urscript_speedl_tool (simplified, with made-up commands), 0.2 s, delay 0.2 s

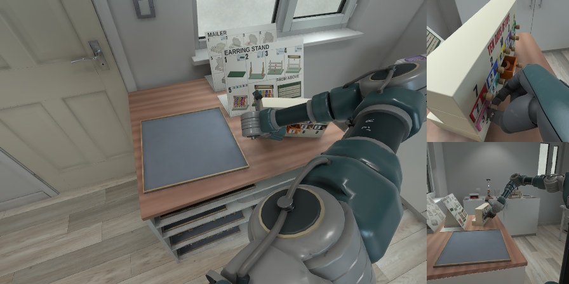R 230 535 560, 3 76 64, 100 0 -5, 0, tips 16 37 124, 16 57 125, 7 45 63, -10 41 57, -22 42 52. Base. Head -50 48. Camera 1422, 0 74 67, 100 0 0

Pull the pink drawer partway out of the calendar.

speedl(in_tool([-0.005, 0.003, -0.004, 0.00, 0.00, 0.00]), a=5)
rq_move(254)
set_thumb([0.000, 0.000, 0.000])
set_index([0.000, 0.000, 0.000])
set_middle([0.000, 0.000, 0.000])
set_ring([0.000, 0.000, 0.000])
set_little([0.000, 0.000, 0.000])
set_base([0.000, 0.000, 0.00])
set_head([0.00, 0.00])
